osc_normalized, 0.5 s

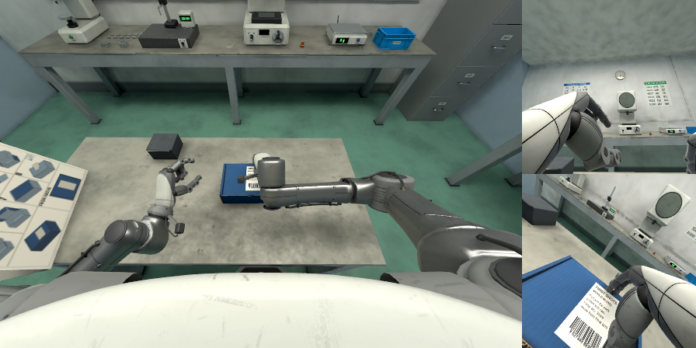R 517 11 89, 8 5 -100, 99 12 8, 103, tips 8 -18 129, 26 99 135, 7 103 134, -11 44 71. L 458 223 202, 78 -47 -41, -58 -30 -75, 27, tips 14 -21 134, 17 -81 136, 7 -47 80, -11 -43 71. Base. Head 0 56. Camera 123 2 677, 56 0 -83, 0 -100 0

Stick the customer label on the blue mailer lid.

[-0.002, -0.001, 0.000, 0.000, 0.000, 0.000, -0.37, 0.015, 0.068, 0.012, 0.001, 0.012, 0.000, 0.000, 0.012, 0.001, 0.000, 0.000, 0.004, 0.000, -0.006, -0.001, 0.000, 0.000, 0.000, 0.47, 0.000, 0.000, 0.000, 0.000, 0.000, 0.000, 0.000, 0.000, 0.000, 0.000, 0.000, 0.000, 0.000, 0.000, 0.000, 0.000, 0.000]
